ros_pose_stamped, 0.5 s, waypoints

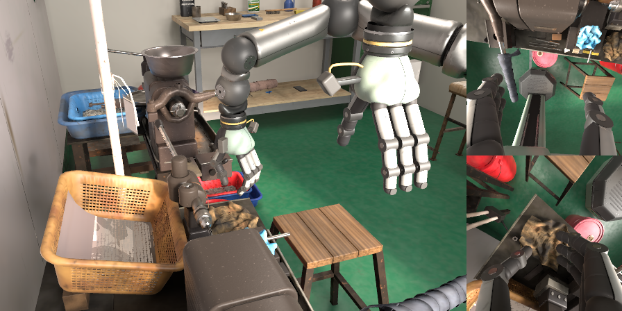R 559 -464 844, 0 1 -100, -66 76 1, 39, tips 0 -29 145, 23 28 147, 0 27 147, -23 28 147. L 481 -64 1081, 0 0 -100, 0 -100 0, 126, tips 0 76 145, 23 -74 147, 0 -74 147, -23 -74 147. Camera 832 394 1342, -27 -86 -43, -95 31 -2
right_pose: {position: {x: 0.5586, y: -0.4642, z: 0.8436}, orientation: {x: 0.350, y: -0.937, z: -0.006, w: 0.000}}
right_gripper: {position: 0.0391}
right_thumb: {thumb_x: 0.0000, thumb_y: -0.0294, thumb_z: 0.1451}
right_index: {index_x: 0.0230, index_y: 0.0277, index_z: 0.1466}
right_middle: {middle_x: 0.0000, middle_y: 0.0274, middle_z: 0.1466}
right_ring: {ring_x: -0.0230, ring_y: 0.0277, ring_z: 0.1466}
left_pose: {position: {x: 0.4812, y: -0.0638, z: 1.0808}, orientation: {x: -1.000, y: 0.000, z: 0.001, w: 0.001}}
left_gripper: {position: 0.1261}
left_thumb: {thumb_x: 0.0000, thumb_y: 0.0758, thumb_z: 0.1449}
left_index: {index_x: 0.0230, index_y: -0.0741, index_z: 0.1465}
left_middle: {middle_x: 0.0000, middle_y: -0.0741, middle_z: 0.1465}
left_ring: {ring_x: -0.0230, ring_y: -0.0741, ring_z: 0.1465}

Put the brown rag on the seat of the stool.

right_pose: {position: {x: 0.5802, y: -0.4442, z: 0.7803}, orientation: {x: 0.350, y: -0.937, z: -0.006, w: 0.000}}
right_gripper: {position: 0.0401}
right_thumb: {thumb_x: 0.0000, thumb_y: -0.0302, thumb_z: 0.1451}
right_index: {index_x: 0.0230, index_y: 0.0281, index_z: 0.1466}
right_middle: {middle_x: 0.0000, middle_y: 0.0278, middle_z: 0.1467}
right_ring: {ring_x: -0.0230, ring_y: 0.0280, ring_z: 0.1467}
left_pose: {position: {x: 0.4812, y: -0.0639, z: 1.0807}, orientation: {x: -1.000, y: 0.000, z: 0.001, w: 0.001}}
